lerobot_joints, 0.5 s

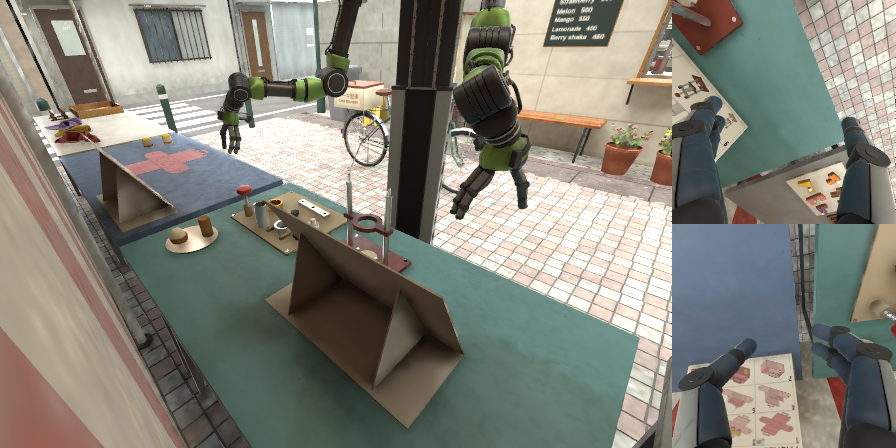R joints 44 10 88 -34 -72 -102, 429 -620 992, 24 -10 -97, 40 92 0, 60, tips 0 -39 145, 12 38 146, -12 38 146. L joints 4 42 46 -35 -108 -64, 660 323 1033, 0 0 -100, -58 82 0, 126, tips 0 75 145, 12 -74 147, -12 -74 147. Torso joints 821. Base. Camera 1326 294 1358, -76 -39 -52, -44 90 -4
{"right_j1.pos": 44.1, "right_j2.pos": 10.0, "right_j3.pos": 87.8, "right_j4.pos": -33.9, "right_j5.pos": -72.1, "right_j6.pos": -101.7, "right_grip.pos": 48, "right_thumb_x.pos": 0.0, "right_thumb_y.pos": -39.4, "right_thumb_z.pos": 145.1, "right_index_x.pos": 11.5, "right_index_y.pos": 38.0, "right_index_z.pos": 146.5, "right_middle_x.pos": -11.5, "right_middle_y.pos": 38.0, "right_middle_z.pos": 146.5, "left_j1.pos": 4.2, "left_j2.pos": 41.9, "left_j3.pos": 46.0, "left_j4.pos": -35.1, "left_j5.pos": -107.6, "left_j6.pos": -64.0, "left_grip.pos": 100, "left_thumb_x.pos": 0.0, "left_thumb_y.pos": 75.2, "left_thumb_z.pos": 145.4, "left_index_x.pos": 11.5, "left_index_y.pos": -74.1, "left_index_z.pos": 146.5, "left_middle_x.pos": -11.5, "left_middle_y.pos": -74.1, "left_middle_z.pos": 146.5, "t1.pos": 820.7, "forward.pos": 0.0, "left.pos": 0.0, "turn_left.pos": 0.0}

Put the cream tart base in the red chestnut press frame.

{"right_j1.pos": 44.2, "right_j2.pos": 10.0, "right_j3.pos": 87.8, "right_j4.pos": -33.9, "right_j5.pos": -72.1, "right_j6.pos": -101.7, "right_grip.pos": 48, "right_thumb_x.pos": 0.0, "right_thumb_y.pos": -39.9, "right_thumb_z.pos": 144.9, "right_index_x.pos": 11.5, "right_index_y.pos": 38.8, "right_index_z.pos": 146.4, "right_middle_x.pos": -11.5, "right_middle_y.pos": 38.8, "right_middle_z.pos": 146.4, "left_j1.pos": 4.2, "left_j2.pos": 41.8, "left_j3.pos": 46.1, "left_j4.pos": -35.2, "left_j5.pos": -107.7, "left_j6.pos": -64.0, "left_grip.pos": 100, "left_thumb_x.pos": 0.0, "left_thumb_y.pos": 75.2, "left_thumb_z.pos": 145.4, "left_index_x.pos": 11.5, "left_index_y.pos": -74.1, "left_index_z.pos": 146.5, "left_middle_x.pos": -11.5, "left_middle_y.pos": -74.1, "left_middle_z.pos": 146.5, "t1.pos": 820.8, "forward.pos": 4.4, "left.pos": 12.0, "turn_left.pos": 13.4}
